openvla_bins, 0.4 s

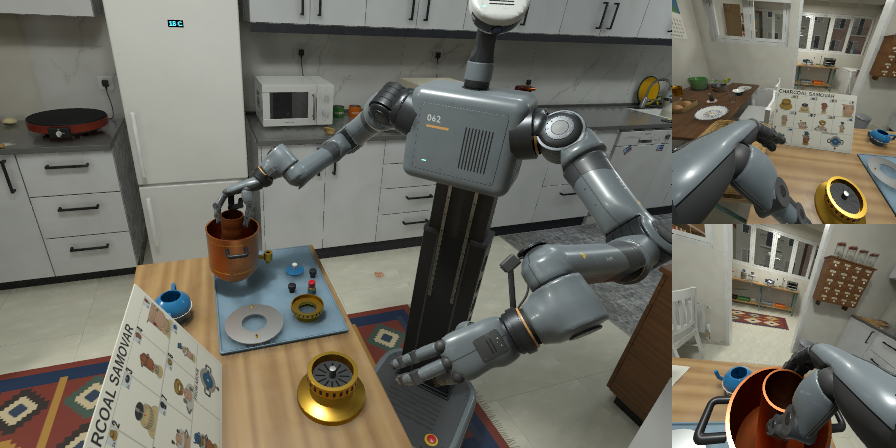R -293 -10 1157, -17 98 6, -99 -17 1, 55, tips 14 12 124, 27 83 125, 6 84 124, -13 42 58. L 145 210 653, -42 43 80, 79 -26 56, 96, tips 17 13 122, 29 -106 123, 6 -107 125, -13 -41 67. Base. Camera 781, 5 -88 -47

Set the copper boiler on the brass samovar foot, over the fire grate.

158 136 52 124 128 129 106 129 128 128 128 128 128 128 128 128 128 129 128 128 128 128 128 128 128 255 128 128 128 128 128 128 128 128 128 128 128 128 128 128 128
